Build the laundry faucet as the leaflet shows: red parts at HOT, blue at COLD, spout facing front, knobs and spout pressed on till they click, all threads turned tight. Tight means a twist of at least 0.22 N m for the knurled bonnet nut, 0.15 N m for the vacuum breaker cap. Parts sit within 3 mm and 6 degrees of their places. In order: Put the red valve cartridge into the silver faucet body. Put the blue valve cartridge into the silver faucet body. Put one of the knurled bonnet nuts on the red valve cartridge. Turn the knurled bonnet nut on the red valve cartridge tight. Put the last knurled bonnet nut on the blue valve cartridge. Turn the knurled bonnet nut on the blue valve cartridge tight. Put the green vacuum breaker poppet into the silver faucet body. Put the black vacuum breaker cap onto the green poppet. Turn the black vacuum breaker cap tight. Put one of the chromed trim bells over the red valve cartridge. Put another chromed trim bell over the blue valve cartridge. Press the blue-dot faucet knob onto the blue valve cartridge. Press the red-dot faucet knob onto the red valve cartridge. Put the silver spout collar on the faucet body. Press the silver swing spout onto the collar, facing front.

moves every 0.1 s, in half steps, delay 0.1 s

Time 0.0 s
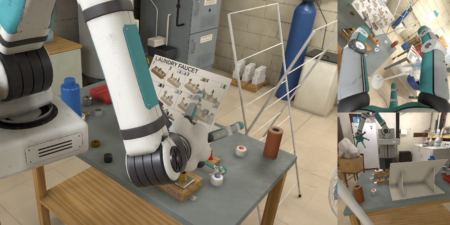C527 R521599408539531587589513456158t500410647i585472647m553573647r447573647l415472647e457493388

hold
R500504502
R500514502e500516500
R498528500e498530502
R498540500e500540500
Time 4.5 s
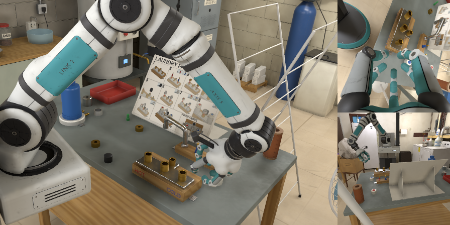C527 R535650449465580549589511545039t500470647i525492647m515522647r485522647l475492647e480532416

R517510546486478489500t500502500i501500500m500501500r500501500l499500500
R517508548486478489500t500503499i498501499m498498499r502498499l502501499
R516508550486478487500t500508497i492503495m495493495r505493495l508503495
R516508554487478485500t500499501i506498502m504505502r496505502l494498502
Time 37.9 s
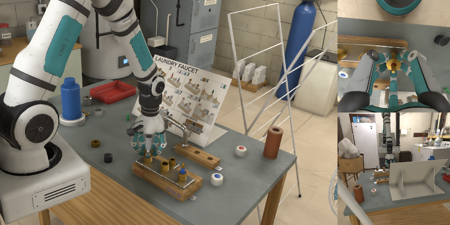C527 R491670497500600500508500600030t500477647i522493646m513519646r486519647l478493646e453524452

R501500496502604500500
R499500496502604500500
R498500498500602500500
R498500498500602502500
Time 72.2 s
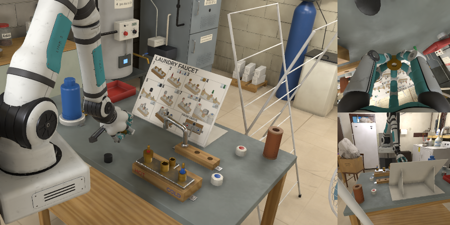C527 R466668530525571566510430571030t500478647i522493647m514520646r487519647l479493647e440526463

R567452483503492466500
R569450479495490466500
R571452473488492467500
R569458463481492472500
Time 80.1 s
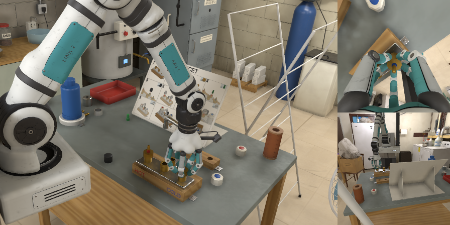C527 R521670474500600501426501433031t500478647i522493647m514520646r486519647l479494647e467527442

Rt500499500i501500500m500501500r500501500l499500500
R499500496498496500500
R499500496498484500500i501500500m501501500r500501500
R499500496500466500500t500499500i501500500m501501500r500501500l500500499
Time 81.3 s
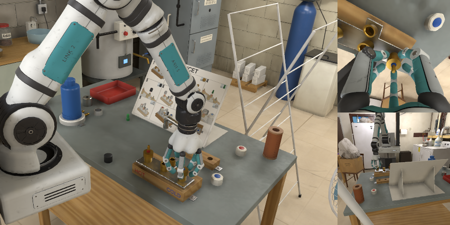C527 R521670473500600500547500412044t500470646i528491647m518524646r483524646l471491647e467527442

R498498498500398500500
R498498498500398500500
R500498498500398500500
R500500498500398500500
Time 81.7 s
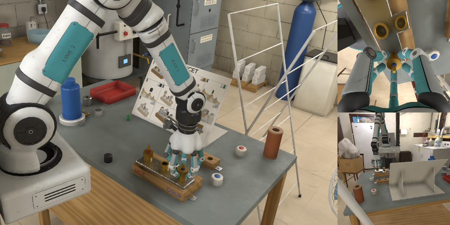C527 R521670473500600500595500469044t500471646i528491647m518524646r483524646l471491647e467527442

R498500498500400500500
R498498498500400500500
R498498498500398500500
R500498498500398500500
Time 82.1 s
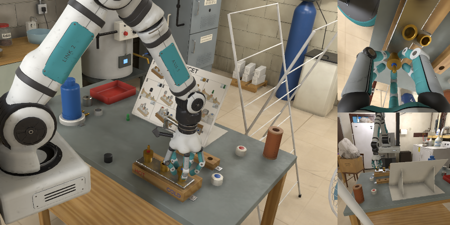C527 R521670473500600500590500544044t500471646i528491647m518524646r483524646l472491647e467527442

R500498498500398500500
R500498498502398500500
R498498498502400500500
R498498498500400500500
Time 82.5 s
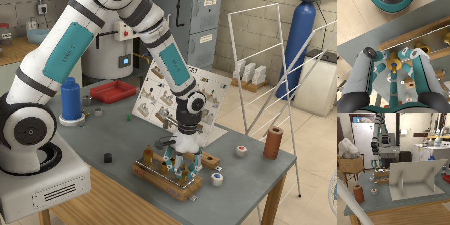C527 R521670473500600501534500594044t500471646i528491647m518524646r483524646l472491647e467527442

R498500498500398498500
R500500498500398498500
R498498498500398500500
R498498498500398500500
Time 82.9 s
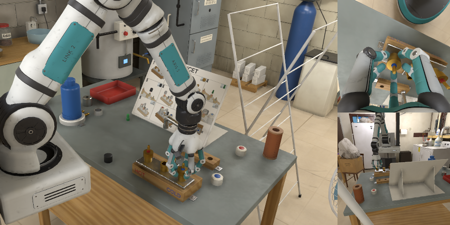C527 R521670473500600500459500591044t500471646i528491647m518524646r483524646l472491647e467527442

R498498498500398500500
R500498498500400500500
R500498498500400500500
R498498498500398500500
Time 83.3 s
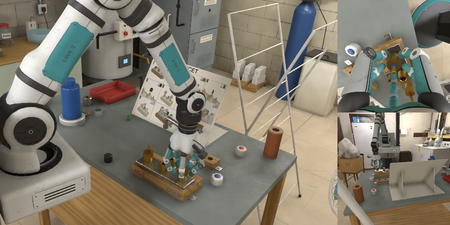C527 R521670473500600500407500537044t500471646i528491647m518524646r483524646l472491647e467527442

R498498498502398498500
R498498498502426498500
R498498498500466500500
hold
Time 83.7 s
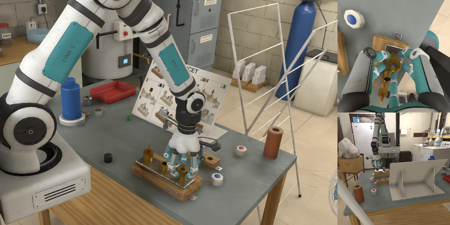C527 R521670473500600501402500479044t500471646i528491647m518524646r483524646l472491647e466527442

R500500498
Ri499500500
R500498498500502500500t500504500i496501500m498497500r502497500l504501500
Rt500505500i495502500m497497500r503496500l505502500
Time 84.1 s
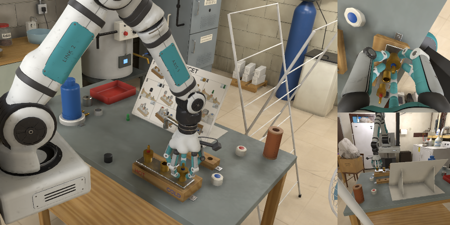C527 R521670473500600500403500475043t500471646i528491647m518524646r483524646l472491647e467527442

R498498498500502500500t500505500i495502500m497496500
R498498498500504500500t500505500i494502500m497496500r503496500l505502500
R498498498500512500500t500505500i494502500m497496500r503496500l503501500
R498500498500526500500t500499500i499500500m497496500r500499500l501500500
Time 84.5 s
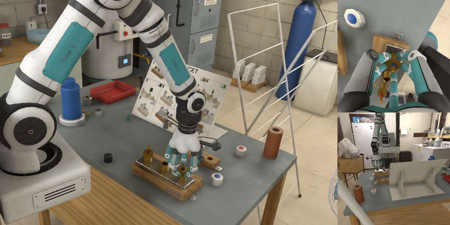C527 R521670473500600500403500477034t500476647i523493647m515520647r485521647l476492647e467527442

R498500498500552500500t500503498i495502497m498497498r502496498l505501497
R498500498500582500500t500507496i490503494m495494495r505492495l510503495
R500500498500602500500t500511495i486505492m492491493r507489493l514504493
R500500498500606500500t500509496i487505493r507489494
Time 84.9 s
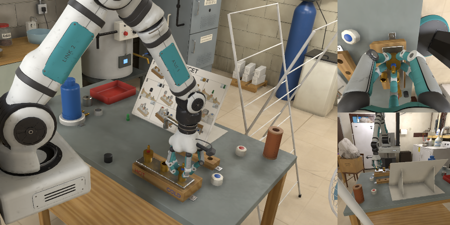C527 R521670473500600500403500525031t500477646i521492647m514519646r486520646l477493647e467527442

R498498498500606500500m493491495
R498498500500608500500i488505494
R500498500500608500500
R500498498500606500500
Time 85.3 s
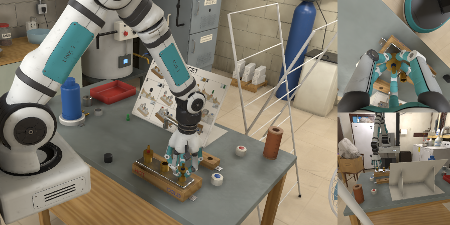C527 R521670473500600500452500587031t500477646i521493646m514519646r486520646l477493646e467527442

R500498498500606500500
R500498498500606500500
R500498498500606500500
R500498498500608500500
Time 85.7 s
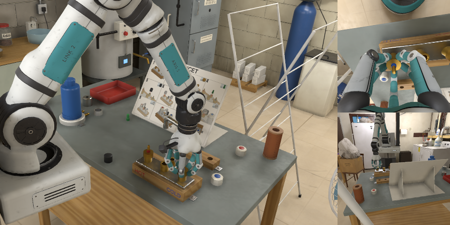C527 R521670473500600500529500596031t500478646i521493647m514519646r486520646l477493646e467527442

R500498498500608500500
R500498498500606500500i488507494m492491495r506489495l512503495
R501498496500606500500
R501498496500606500500
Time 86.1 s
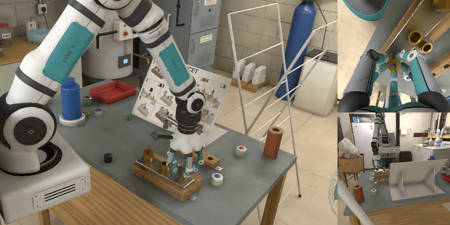C527 R521670473500600500589500545031t500478646i521493647m514519646r486520646l477493646e467527442

R501500496500606500500
R501500496500608500500
R501498496500608500500
R501498496500606500500
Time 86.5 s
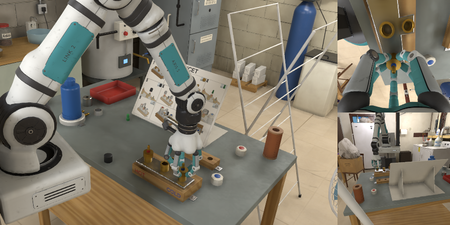C527 R521670473500600500594500467031t500477646i521493647m514519646r486519646l478492647e467527442

R499500496500606500500
R499500496500606500500
R499498496500606500500
R499500496500606500500
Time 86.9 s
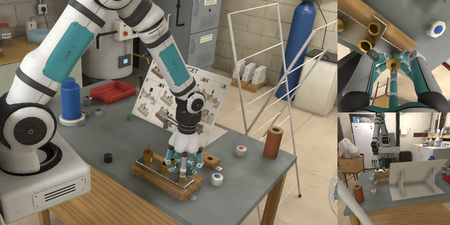C527 R521670473500600500542500409031t500477646i521493647m514519646r486519646l477492647e467527442

R499500496500608500500
R499498496500608500500
R499500496500606500500
R499500496500606500500
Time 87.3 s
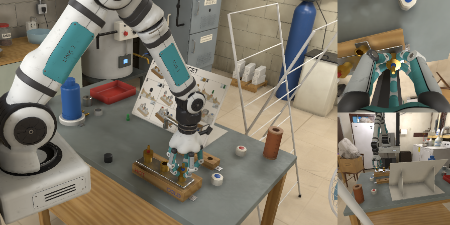C527 R521670473500600500463500407031t500477646i521493647m513519646r486519646l477492647e467527442

R498498498500578500500
R498498498500536500500
hold
Rm494491495r507490494l512505494
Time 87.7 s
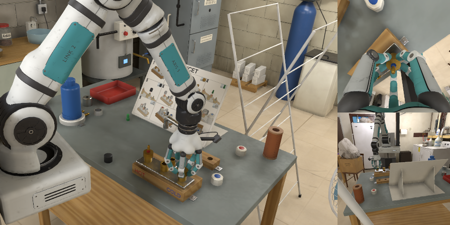C527 R521670473500600500426500433031t500477646i521493647m513519646r486519646l477492647e467527442

Ri489506494
Rt500504499i495503498m497496498r503495498l506502498
Rt500499500i500499500m499500500r500500501l500500501
Rm500501500r500501500l499500500
R498500498500498500500i501500500m500501500r500501500
R498500498500488500500t500500499m501501499r499501499l499500499
R498500498500474500500t500499499i502500499l499500499
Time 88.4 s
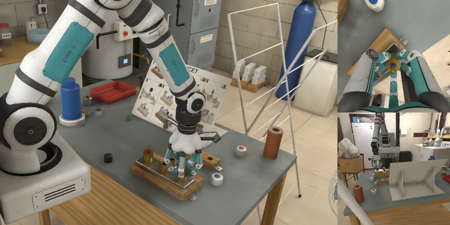C527 R521670473500600500427500432034t500476647i523492647m514520646r485521647l476491647e467527442

R498500498500448500500t500495500i505499500m503504500r497504500l495499500
R498498498502416500500t500494500i506498499r498503500
R500498498502398500500i504499500m502502501l497499500
R500498498500394500500t500499500
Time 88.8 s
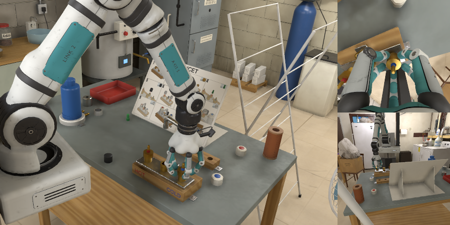C527 R521670473500600500467500406043t500470646i527491647m517523646r483523647l472491647e467527442

R500498498500394500500m501500500
R500498500500394500500
R498498498500394500500
R498498498500394500500l500501500
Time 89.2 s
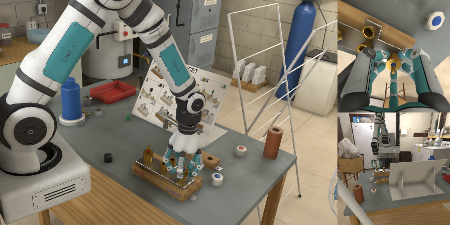C527 R521670473500600500536500407043t500470646i528491647m517523646r482524646l471490647e467527442

R498498498502394500500
R500498498502392500500
R500498498500392500500
R500500498500394500500
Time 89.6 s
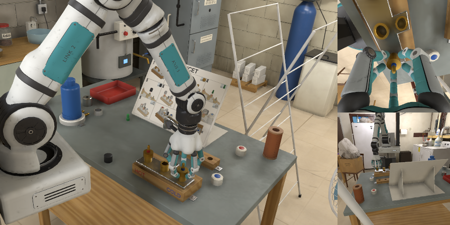C527 R521670473500600500596500471043t500470646i528491647m518524646r482524646l471491647e467527442

R498500498500394500500
R498498498500394498500
R498498498500394498500
R498498498500394500500
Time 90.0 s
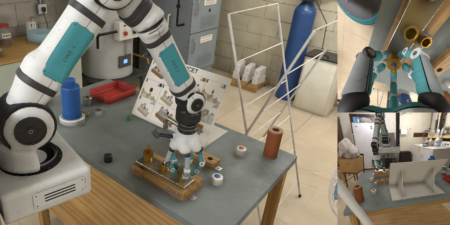C527 R521670473500600500587500549043t500470646i528491647m518524646r482524646l471491647e467527442

R500498500500394500500
R500498500500394500500
R498498498500392500500
R498498498500392500500
